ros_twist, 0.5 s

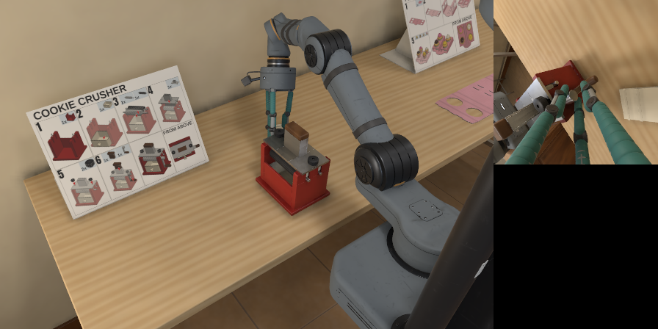R 579 -5 107, -39 30 -87, 92 14 -37, 30. Base. Camera -187 591 872, 62 -40 -67, -55 -83 -1

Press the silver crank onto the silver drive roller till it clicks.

twist: {linear: {x: 0.012, y: -0.010, z: 0.028}, angular: {x: 0.00, y: 0.00, z: 0.00}}
gripper: {position: 0.041}
cmd_vel: {linear: {x: 0.000, y: 0.000}, angular: {z: 0.000}}
